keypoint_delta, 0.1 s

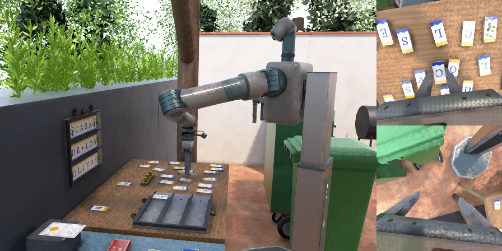R 483 331 2052, 0 100 0, -56 0 -83, 128. L 5 524 1543, 0 100 0, -15 0 -99, 37. Base. Camera 1367, 0 18 98, 100 -1 0

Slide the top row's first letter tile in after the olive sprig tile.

R500500499501499500501499500 L476491447502499509499499489 B500500500
